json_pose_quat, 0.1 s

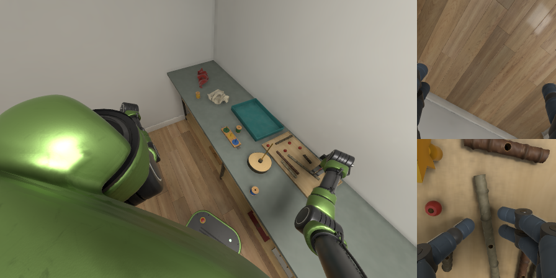R 702 -340 57, -4 2 -100, -93 37 4, 26, tips 0 -23 146, 12 21 147, -12 21 147. L 283 730 73, 0 0 -100, -100 0 0, 126, tips 0 75 145, 12 -74 147, -12 -74 147. Base. Camera 95 40 856, 48 30 -83, 53 -85 0
{"right": {"position": [0.702, -0.340, 0.057], "rotation": [0.011, 0.561, -0.827, -0.017], "gripper": 0.026, "thumb": [0.000, -0.023, 0.146], "index": [0.012, 0.021, 0.147], "middle": [-0.012, 0.021, 0.147]}, "left": {"position": [0.283, 0.730, 0.073], "rotation": [0.001, 0.707, -0.707, 0.000], "gripper": 0.126, "thumb": [0.000, 0.075, 0.145], "index": [0.012, -0.074, 0.147], "middle": [-0.012, -0.074, 0.147]}, "base": [0.000, 0.000, 0.000]}

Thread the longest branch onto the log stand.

{"right": {"position": [0.702, -0.340, 0.055], "rotation": [0.010, 0.561, -0.827, -0.017], "gripper": 0.027, "thumb": [0.000, -0.022, 0.145]}}
